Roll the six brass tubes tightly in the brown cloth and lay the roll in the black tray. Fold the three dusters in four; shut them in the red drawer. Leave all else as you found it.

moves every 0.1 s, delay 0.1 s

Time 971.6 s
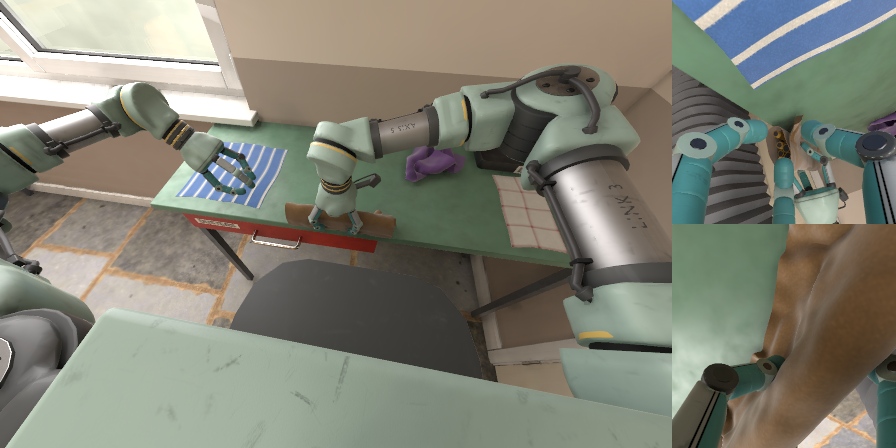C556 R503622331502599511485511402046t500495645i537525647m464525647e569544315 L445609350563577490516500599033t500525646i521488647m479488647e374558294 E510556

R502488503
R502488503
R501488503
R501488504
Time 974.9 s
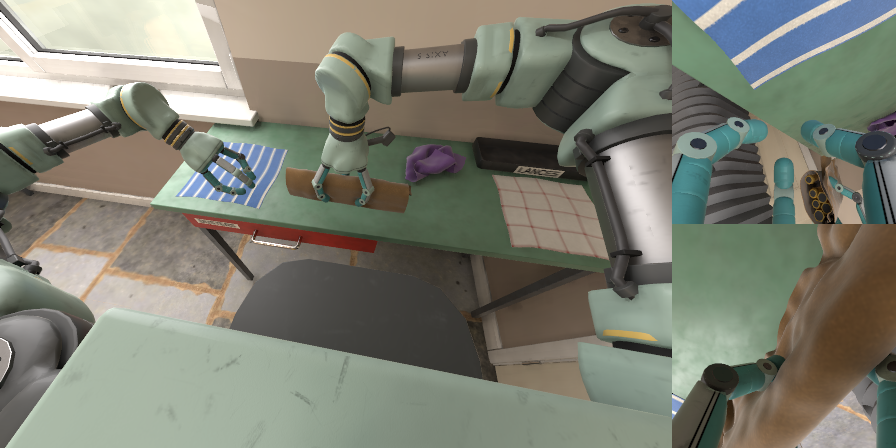C556 R507600336500600500484500401046t500495645i537525647m464525647e573531312 L445609350563577490516500599033t500525646i521488647m479488647e373558294 E510556

R501496498
hold
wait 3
R500500498499500500500
R500503497497500500500
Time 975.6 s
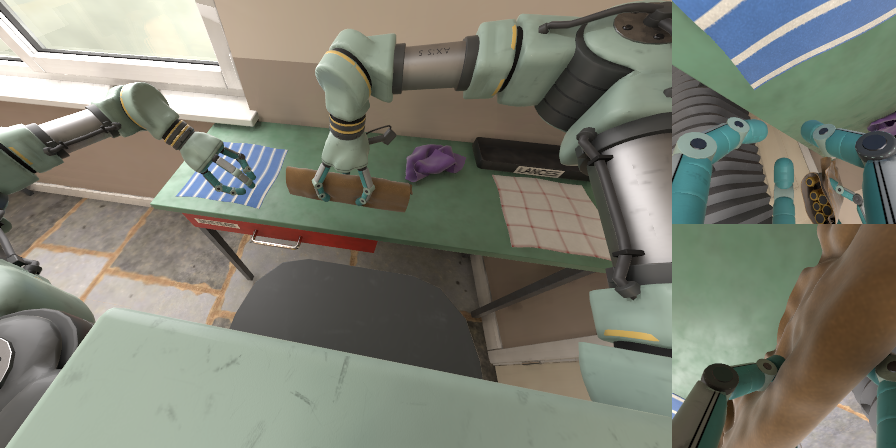C556 R507599335500600500484500401046t500495645i537525647m464525647e573531311 L445609350563577490516500599033t500525646i521488647m479488647e373558294 E510556

R499509496495500501500
R499513496494500501500
R499515495493500501500
R499516495493500501500
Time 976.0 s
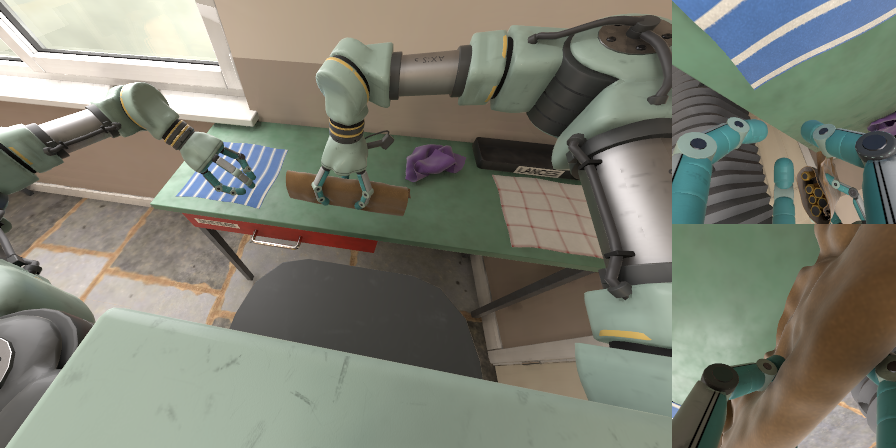C556 R506603334499600495484495401046t500495645i537525647m464525647e572533312 L445609350563577490516500599033t500525646i521488647m479488647e373558294 E510556

R499516495492500501500
R498517495492500502500
R498516495492500502500
R499517495493500502500
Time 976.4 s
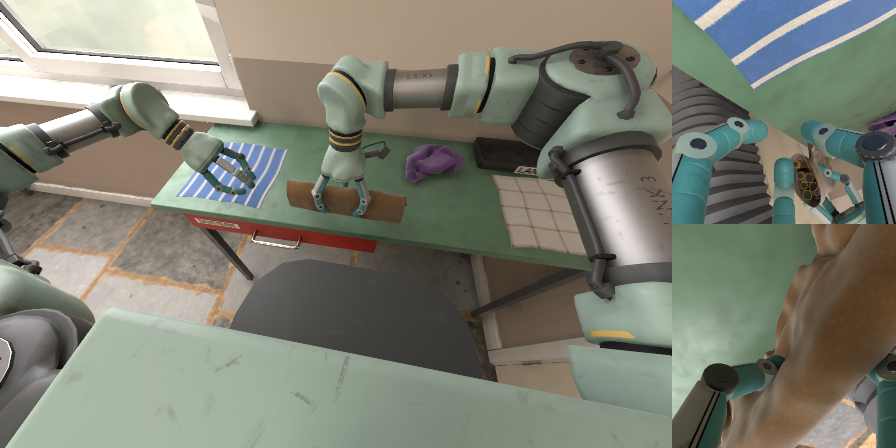C556 R506609333498599487484486402046t500495645i537525647m464525647e571538313 L445609350563577490516500599033t500525646i521488647m479488647e373558294 E510556

R499516495494500501500
R500516496
R500514497497500500500
R500511498
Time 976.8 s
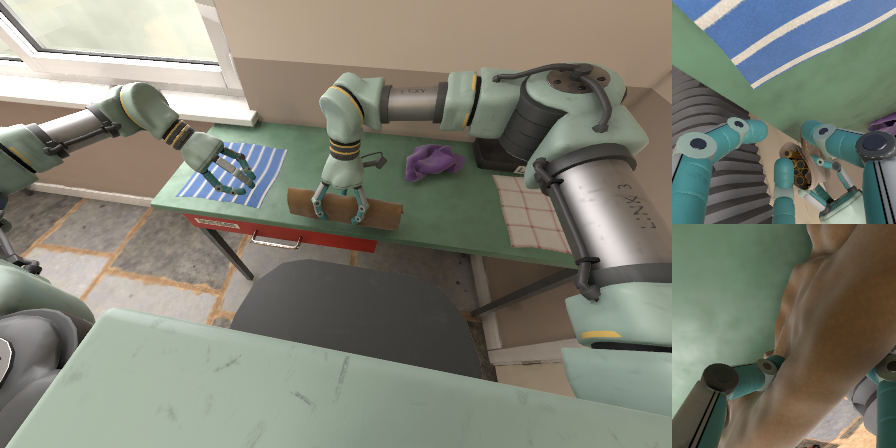C556 R505615332497598480485480403046t500495645i537525647m464525647e570543314 L445609350563577490516500599033t500525646i521488647m479488647e373558294 E510556

hold
hold
hold
hold
hold
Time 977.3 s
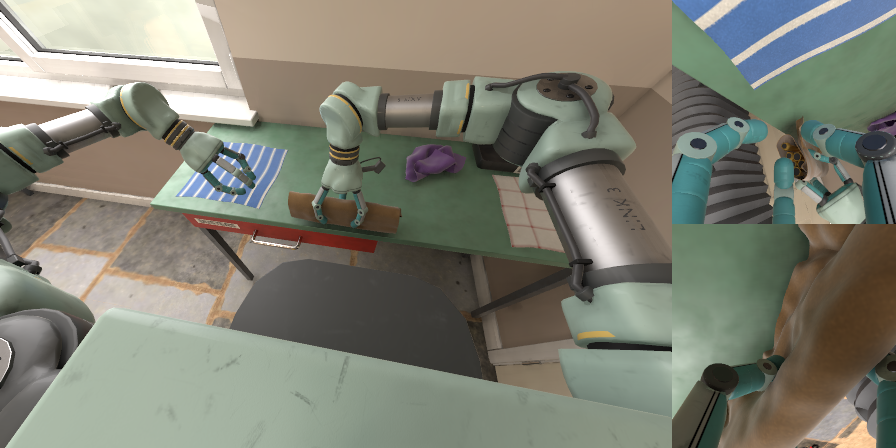C556 R505617332497598479484479404046t500495645i537525647m464525647e570546315 L445609350563577490516500599033t500525646i521488647m479488647e373558294 E510556

hold
hold
hold
R501499500
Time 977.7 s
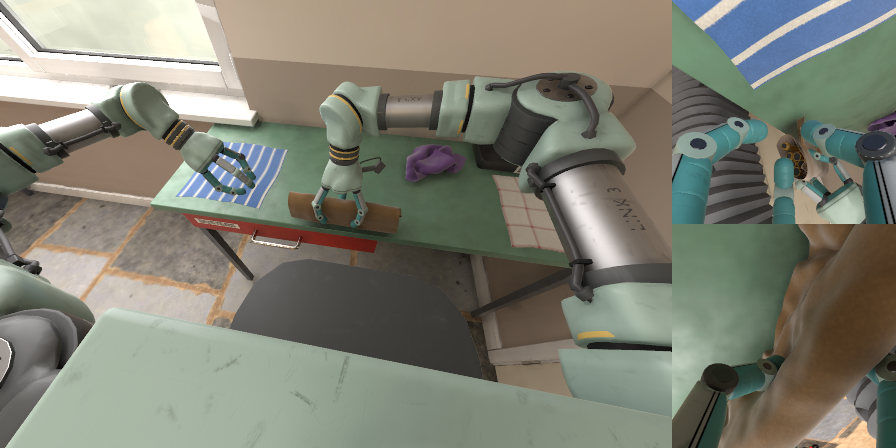C556 R505617332497598479484479403046t500495645i537525647m464525647e570546315 L445609350563577490516500599033t500525646i521488647m479488647e373558294 E510556

R501502501
R502504503
R502505505
R502504507
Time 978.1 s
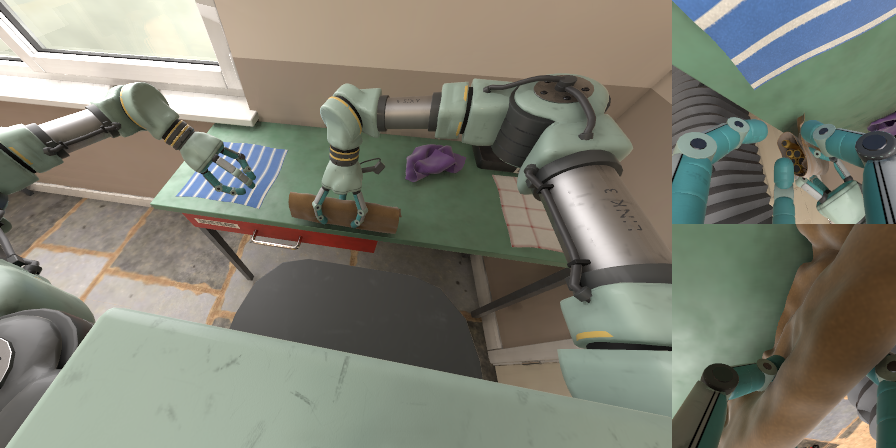C556 R505619332497598479484479404046t500495645i537525647m464525647e570547315 L445609350563577490516500599033t500525646i521488647m479488647e373558294 E510556

R503503509
R503502511
R503501512
R503501512
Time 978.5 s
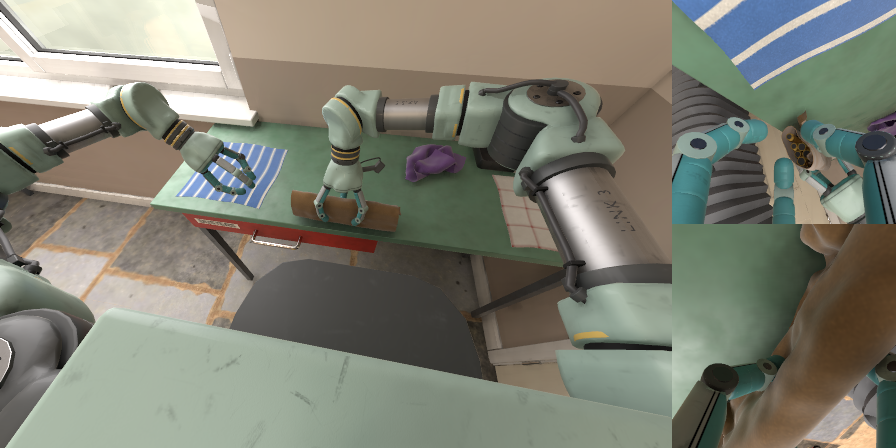C556 R506621336497598479484479404046t500495645i537525647m464525647e569548315 L445609350563577490516500599033t500525646i521488647m479488647e373558294 E510556

R502500512
R503500512
R503500511
R503500510
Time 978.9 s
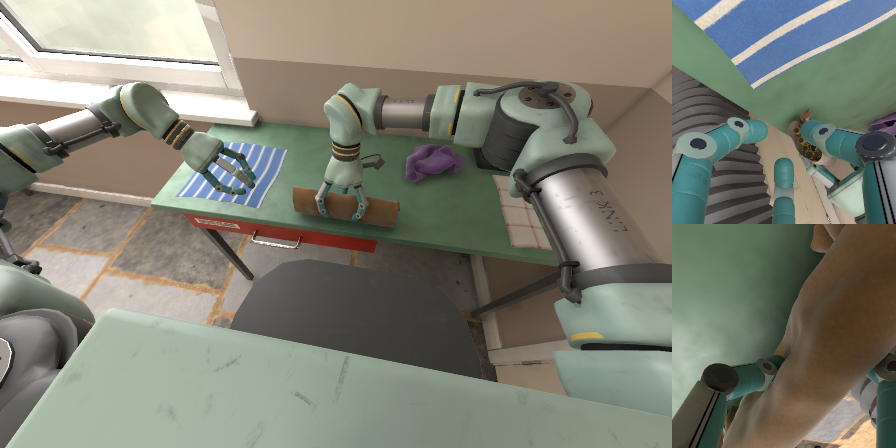C556 R506622340497598479485479404046t500495645i537525647m464525647e567549315 L445609350563577490516500599033t500525646i521488647m479488647e373558294 E510556

R502500507
R501499504
R501498502
R501497500
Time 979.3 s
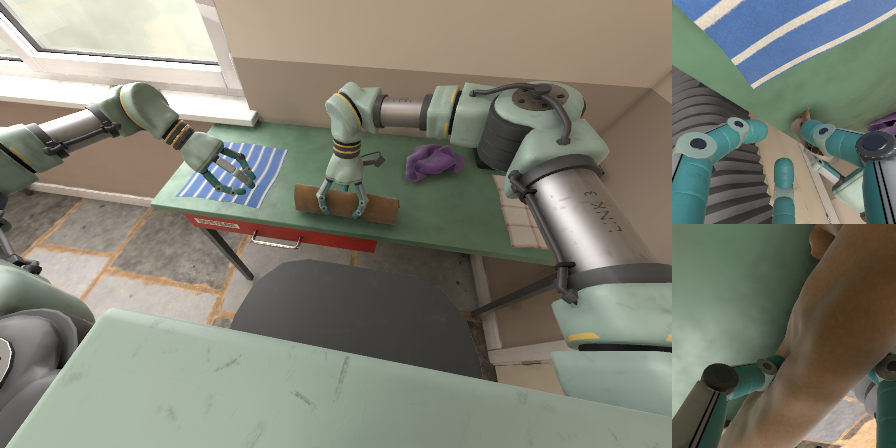C556 R507622342497598479484479404046t500495645i537525647m464525647e566549315 L445609350563577490516500599033t500525646i521488647m479488647e373558294 E510556

hold
hold
hold
hold
R501498501
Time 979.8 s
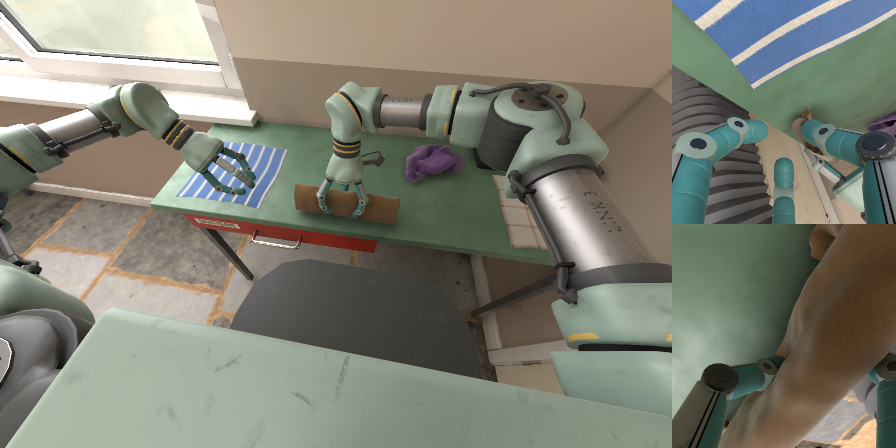C556 R507622343497598479484479403046t500495645i537525647m464525647e566549315 L445609350563577490516500599033t500525646i521488647m479488647e373558294 E510556

R502498503
R502499506
R502499509
R502500511
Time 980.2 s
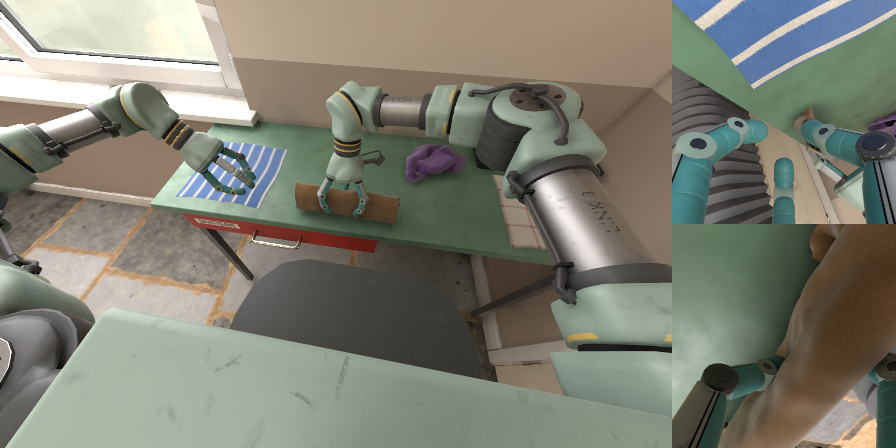C556 R507623344497598479484479404046t500495645i537525647m464525647e565549315 L445609350563577490516500599033t500525646i521488647m479488647e373558294 E510556

R503500512
R503500512
R503500512
R503500512
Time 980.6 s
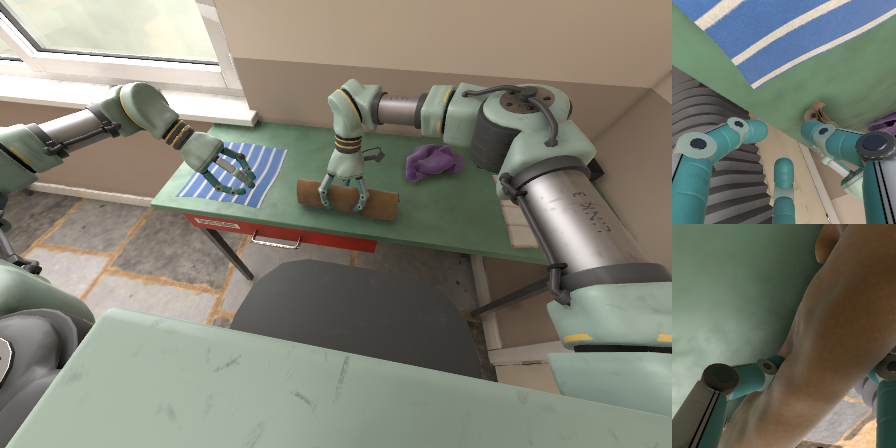C556 R508623348497598479484479404046t500495645i537525647m464525647e563550316 L445609350563577490516500599033t500525646i521488647m479488647e373558294 E510556

R503500512
R503499510
R503499508
Ri499494500
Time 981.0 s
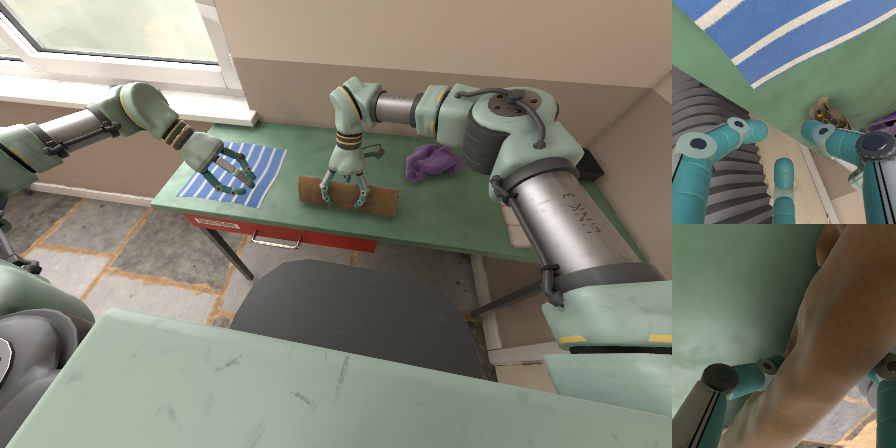C556 R509624352497598479484479404046t500495645i537525647m464525647e560551316 L445609350563577490516500599033t500525646i521488647m479488647e373558294 E510556

Ri499493499
hold
Ri499496500
hold
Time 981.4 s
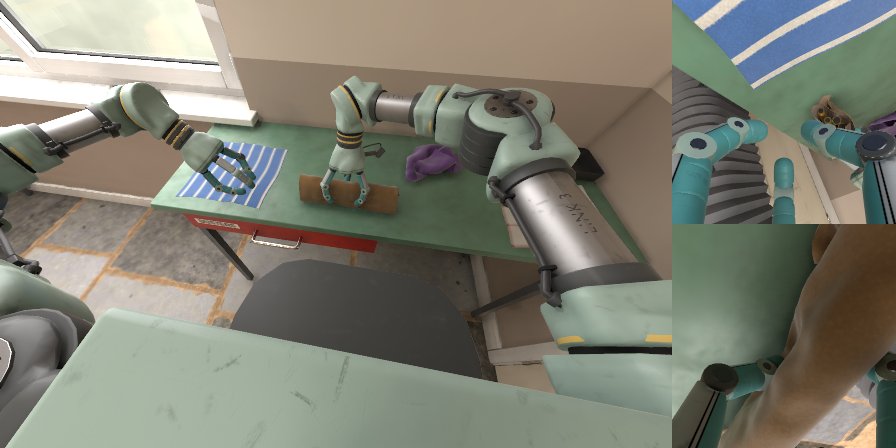C556 R509624353497598479484479404045t500494645i536523647m464525647e559551316 L445609350563577490516500599033t500525646i521488647m479488647e373558294 E510556

hold
hold
R501494500
R501490501
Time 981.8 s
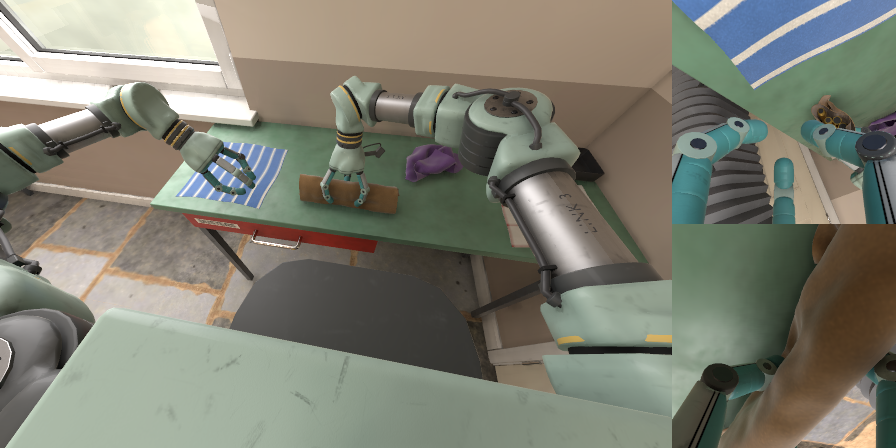C556 R509624353497598479484479404046t500494645i536524647m464525647e559551316 L445609350563577490516500599033t500525646i521488647m479488647e373558294 E510556

R501483503
R501479504
R502475504501500500500
R502474504503500500500
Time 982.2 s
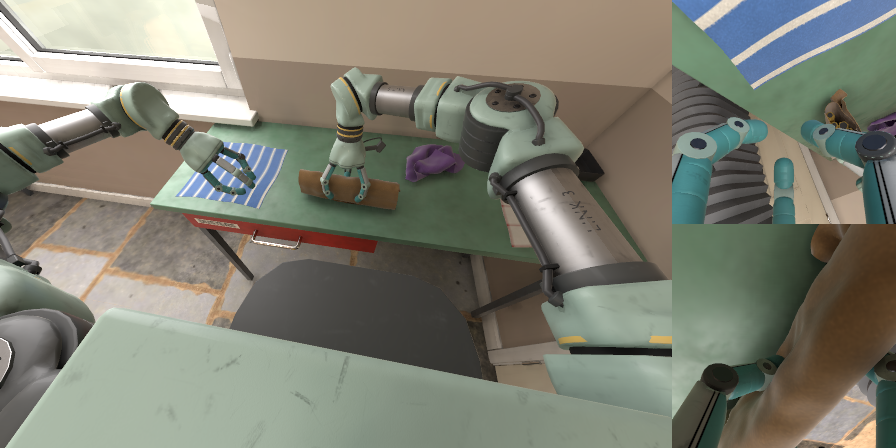C556 R509620354497598479484479403046t500494645i536524647m464525647e558549316 L445609350563577490516500599033t500525646i521488647m479488647e373558294 E510556

R502473502505500499500
R501473500507500499500
R501472499509500499500
R501473499510500499500
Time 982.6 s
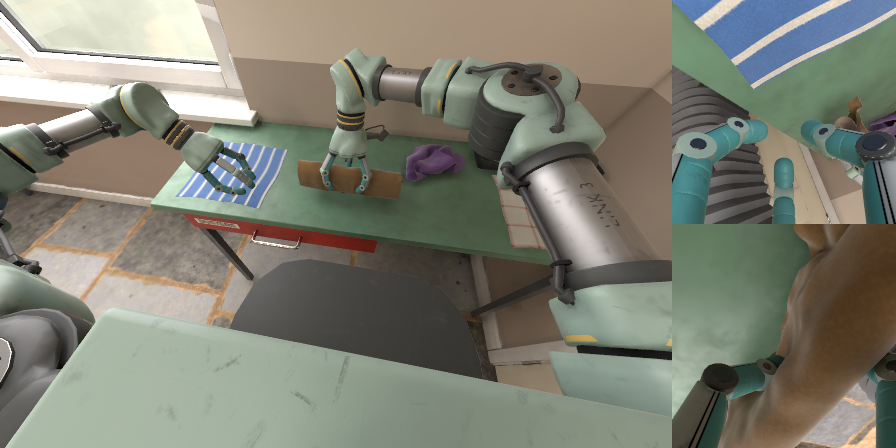C556 R509613356498599484484484403046t500494645i536524647m464525647e559544315 L445609350563577490516500599033t500525646i521488647m479488647e373558294 E510556

R501473499510500498500
R501474499509500498500
R501476499508500499500
R501481499506500499500
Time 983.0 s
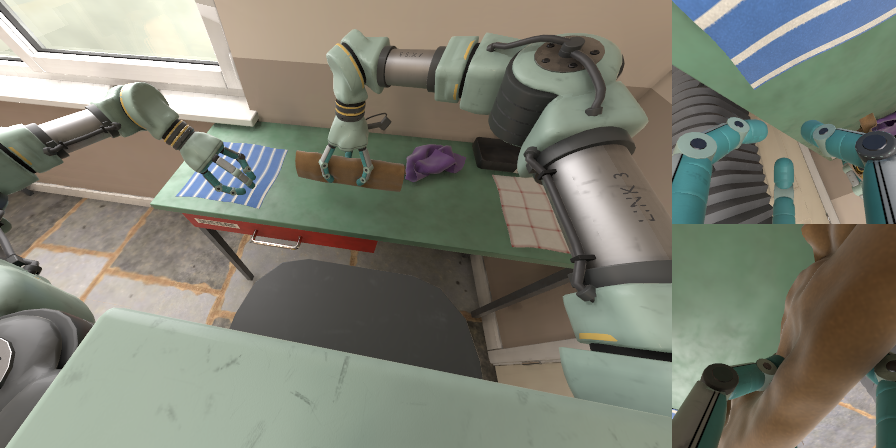C556 R509605356500600495484495401046t500494645i536524647m464525647e563537314 L445609350563577490516500599033t500525646i521488647m479488647e373558294 E510556

R501487499504500500500
hold
hold
hold
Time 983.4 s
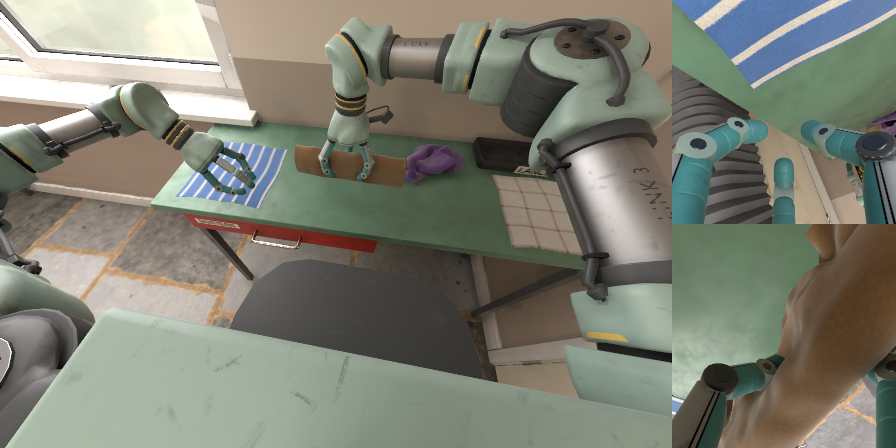C556 R509602357500600500484500401046t500494645i536524647m464525647e565534313 L445609350563577490516500599033t500525646i521488647m479488647e373558294 E510556

hold
hold
hold
hold
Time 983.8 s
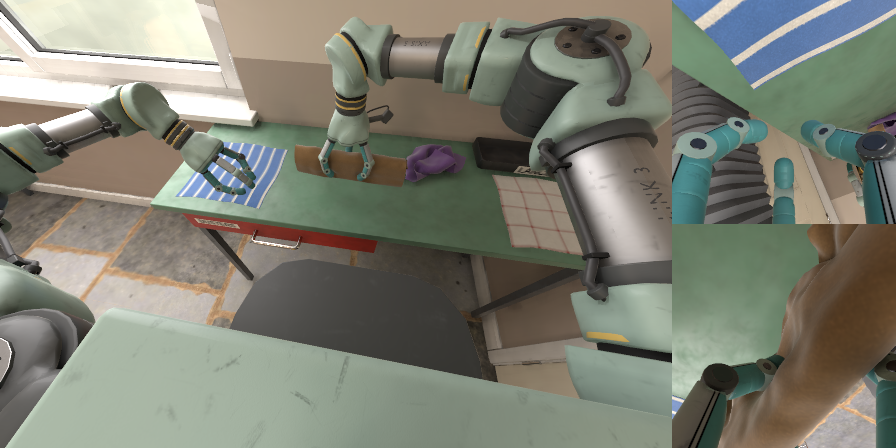C556 R509602357500600500484500401046t500494645i536524647m464525647e565534313 L445609350563577490516500599033t500525646i521488647m479488647e373558294 E510556

hold
hold
hold
B501499500
B502497500
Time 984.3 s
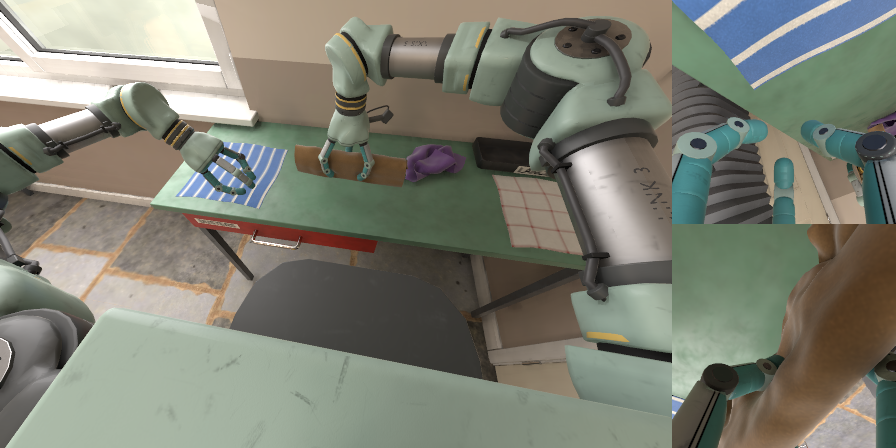C556 R509602357500600500484500401046t500494645i536524647m464525647e565534313 L445609350563577490516500599033t500525646i521488647m479488647e373558294 E510556

B504496500
B505495500
B506494500
B507493501
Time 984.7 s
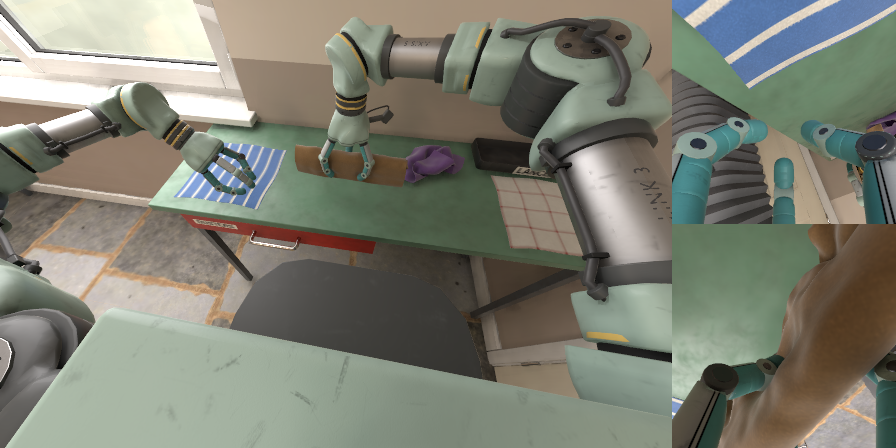C556 R510602357500600500484500401046t500494645i536524647m464525647e565534314 L446609350563577490516500599033t500525646i521488647m479488647e374558295 E510556

B507493501
B508493501
B508492500
B508492500
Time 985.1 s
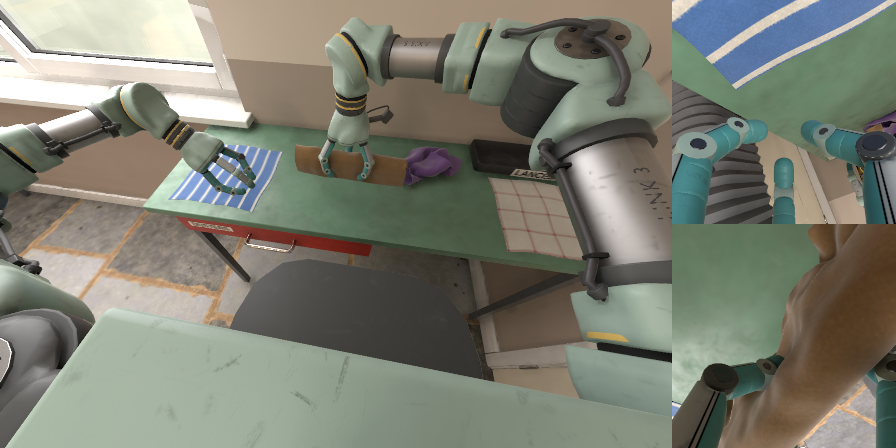C556 R504599354500600500484500401046t500494645i536524647m464525647e559531310 L440606347563577489517500599033t500525646i521488647m479488647e368555292 E510556

B507492500
B507493501
B507493501
B507494500
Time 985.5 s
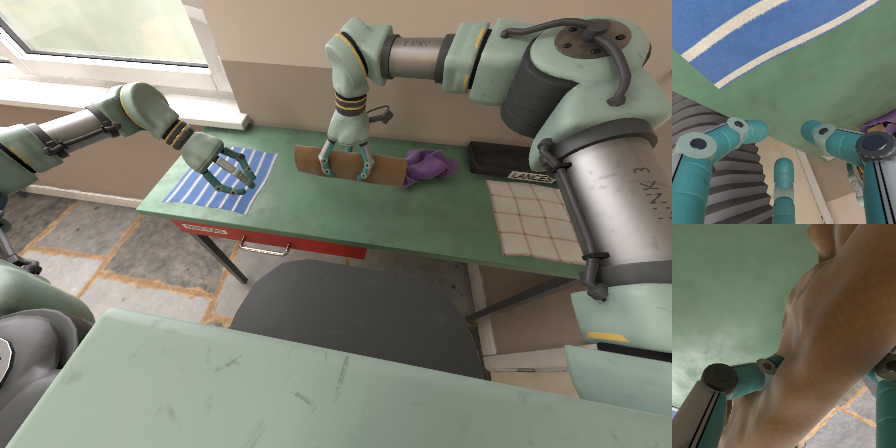C556 R507599358500600500485500401046t500494645i536524647m464525647e563531315 L443606350563577490515500599033t500525646i521488647m479488647e372555294 E510556

B506495500
B504496500
B503497500
B502498500
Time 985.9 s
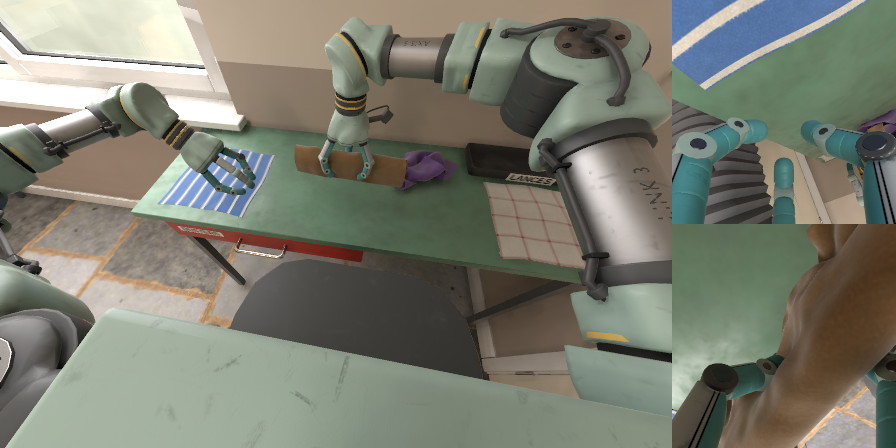C556 R508598359500600499484499401046t500494645i536524647m464525647e563530315 L444605352563577489517500599033t500525646i521488647m479488647e372554297 E510556

hold
B500499500
B501498500
B503497500
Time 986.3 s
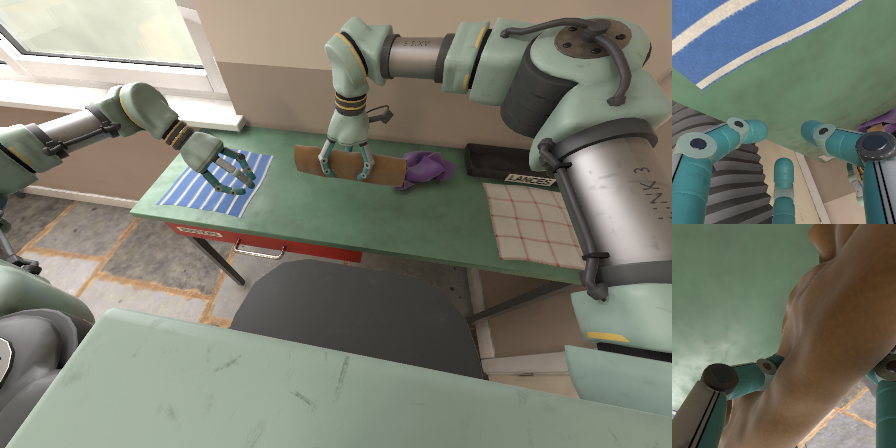C556 R508598359500600500484500401046t500494645i536524647m464525647e563530315 L444605352563577489517500599033t500525646i521488647m479488647e371554297 E510556

B505496501
B506495500
B506493500
B507493500
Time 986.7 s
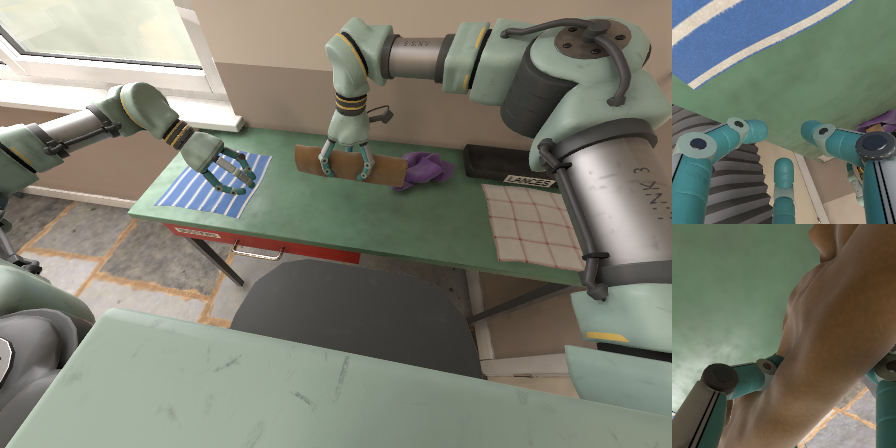C556 R506597360500600500485500401046t500494645i536524647m464525647e562529317 L442604353564577490515500599033t500525646i521488647m479488647e371553297 E510556

B507492501
B508492501
B508492501
B508493500
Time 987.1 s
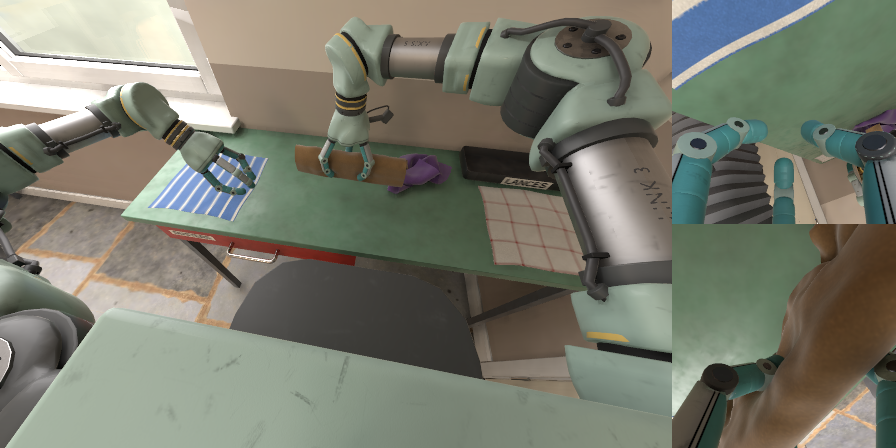C555 R509596361500600500483500401046t500494645i536524647m464525647e564528317 L445603355563577489517500598033t500525646i521488647m479488647e373552300 E510556

B507493500
B507493500
B507493501
B506494500
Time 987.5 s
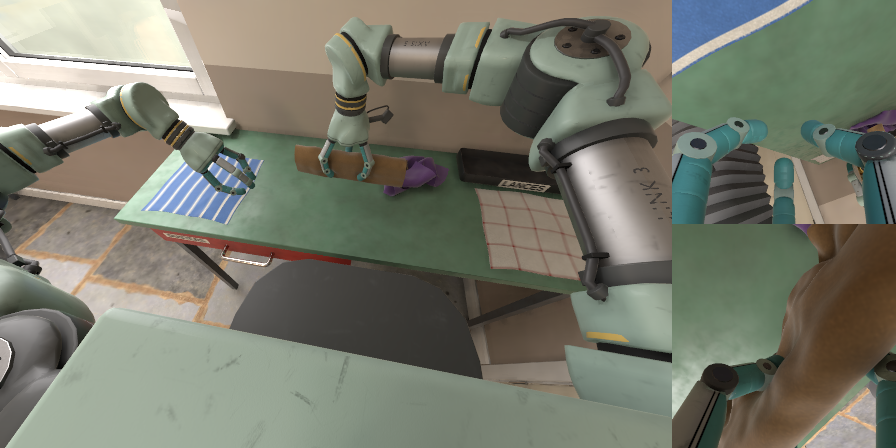C556 R509595360500600500484499401046t500494645i536524647m464525647e565527317 L445602353563577490516500599033t500525646i521488647m479488647e374551297 E510556

B505495500
B503496500
B502497501
hold
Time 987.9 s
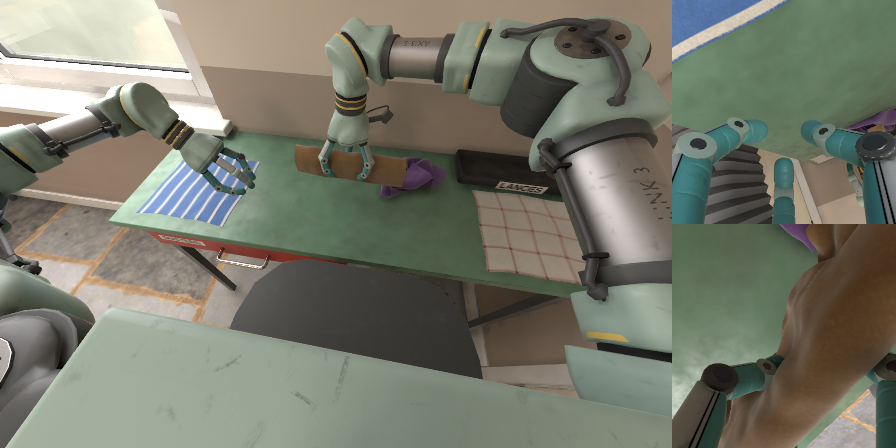C556 R509592357500600500486499401046t500494645i536524647m464525647e565524315 L445599349564577491514500599033t500525646i521488647m479488647e374548292 E510556

B501500500
B502499500
B503498500
B504496500
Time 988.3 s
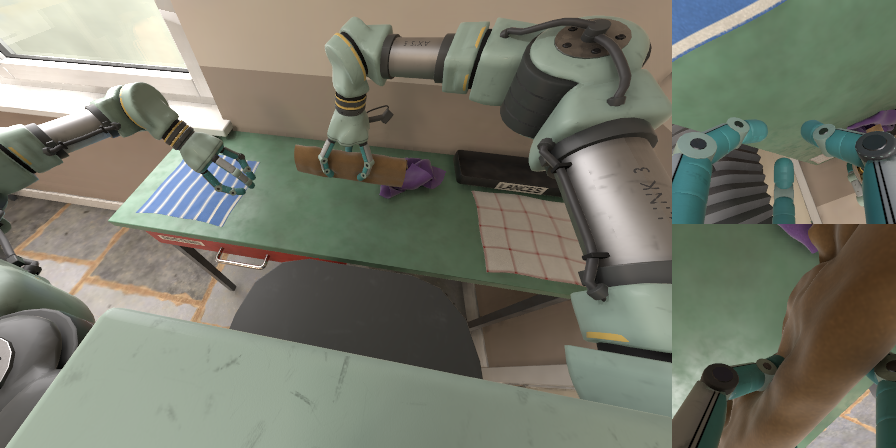C556 R509592357500600500486500401046t500494645i536524647m464525647e565524315 L445599349564577491514500599033t500525646i521488647m479488647e375548292 E510556

B504495500
B506494500
B506493500
B507493500
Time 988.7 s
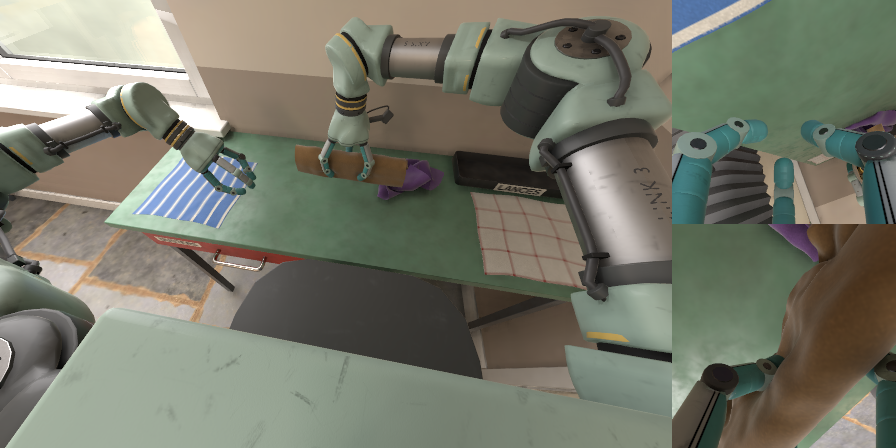C556 R508595359500600500486500401046t500494645i536524647m464525647e564527316 L444602351564577491515500599033t500525646i521488647m479488647e373551294 E510556

B508492501
B508492501
B508492501
B508493500
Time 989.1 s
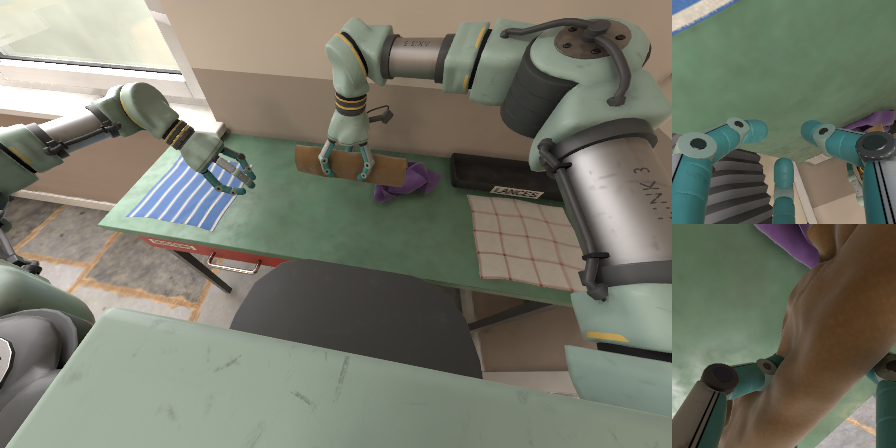C556 R510597358500600500485500401046t500494645i536524647m464525647e565529315 L446604351563577490516500599033t500525646i521488647m479488647e374554295 E510556

B508493500
B507493500
B506493500
B505494500
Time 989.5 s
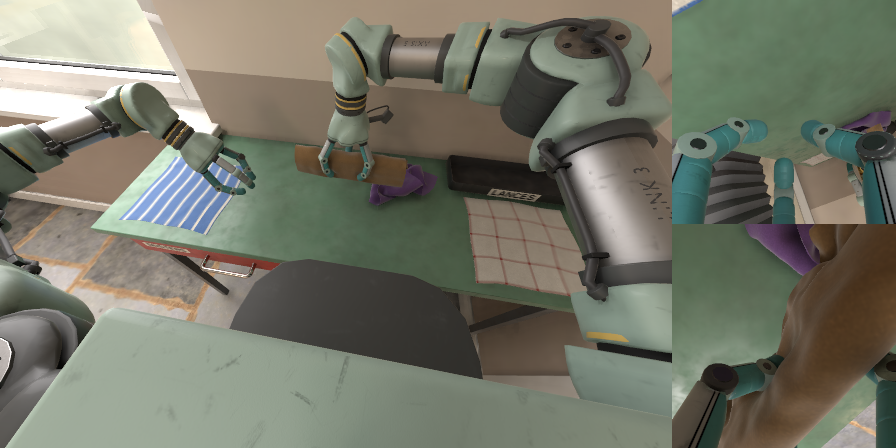C556 R503600358500600500485499401046t500494645i536524647m464525647e559532315 L439607350564577490515500599033t500525646i521488647m479488647e368556294 E510556

B504496501
B503497501
B502498500
hold
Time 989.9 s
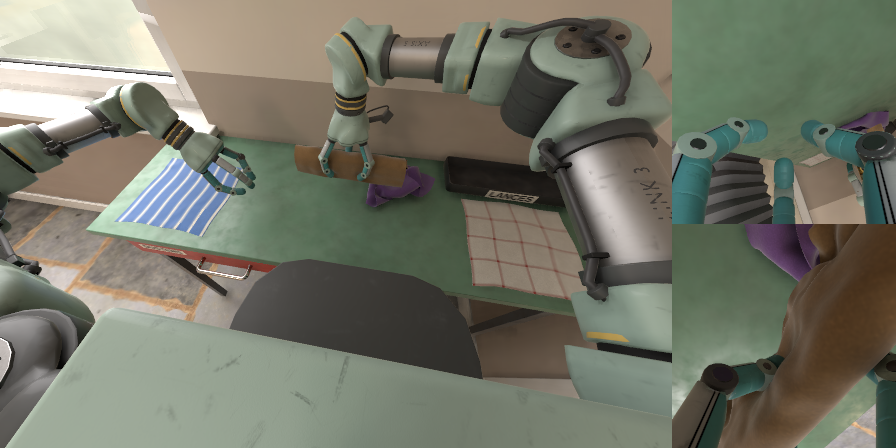C557 R512596356500600500484500401046t500494645i536524647m464525647e567528312 L448603349563577489517500599033t500525646i521488647m479488647e376553294 E510556

B502499500
B503497500
B505495500
B506494500
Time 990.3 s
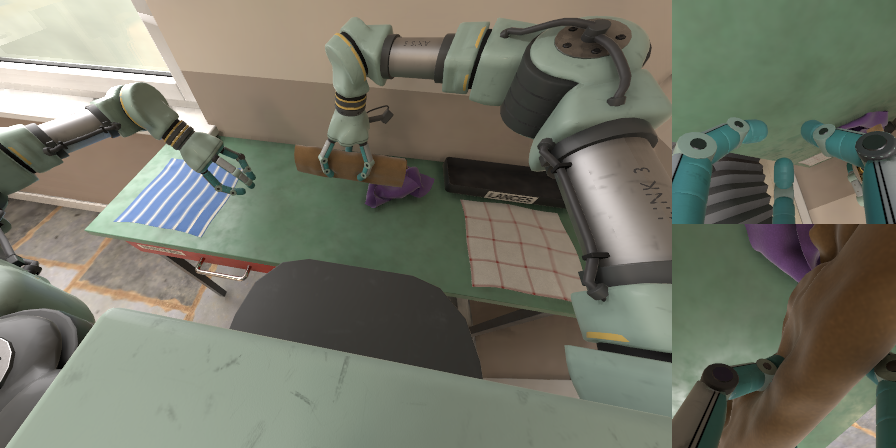C557 R513596356500600500484500401046t500494645i536524647m464525647e568528312 L449603349563577489517500599033t500525646i521488647m479488647e377553294 E510556

B507493501
B507493501
B506493501
B506494500
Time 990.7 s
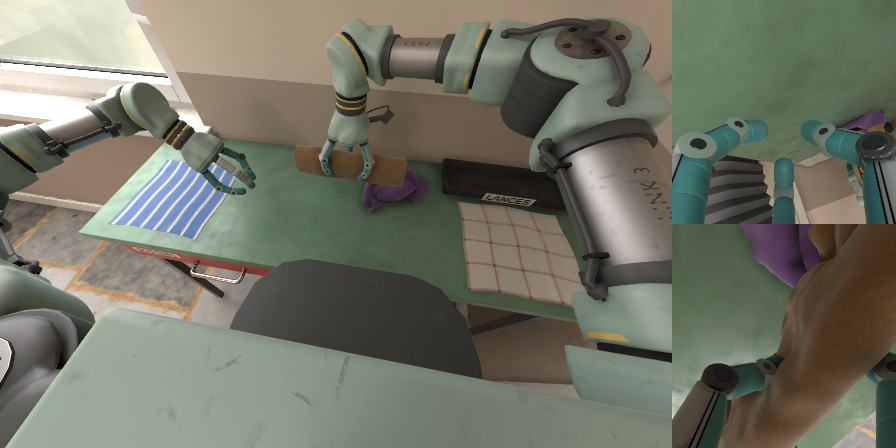C555 R505597359500600500484499401046t500494645i536524647m464525647e561529315 L442604353563577489517500599033t500525646i521488647m479488647e369553298 E510556

B505496500
B503498500
hold
hold
